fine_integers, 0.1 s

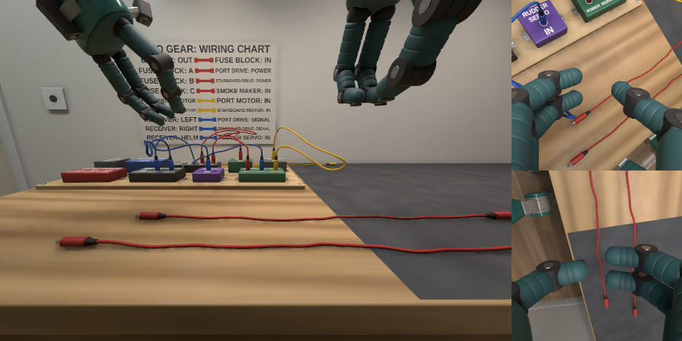R 356 -110 150, 0 -1 -100, 100 -10 0, 13, tips 0 -16 129, 12 15 130, -12 15 130. L 460 133 160, 33 -47 -82, -58 -78 21, 26, tips 0 22 145, 12 -21 146, -12 -21 146. Base. Head 0 13. Camera 190 0 124, 98 0 -22, 0 -100 0
35563,-11000,14988,23202,21054,-190,1345,0,-1572,12936,1151,1493,13028,-1151,1473,13049,45959,13271,16042,25759,-7648,6582,2613,0,2238,14541,1152,-2100,14646,-1152,-2070,14639,0,0,0,2,2189

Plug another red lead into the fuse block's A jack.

35565,-10898,9888,23206,21056,-150,1356,0,-1558,12935,1152,1524,13043,-1151,1509,13055,45960,13270,14343,25740,-7643,6613,2618,0,2242,14537,1152,-2110,14641,-1151,-2080,14634,8,17,1,-2,2188
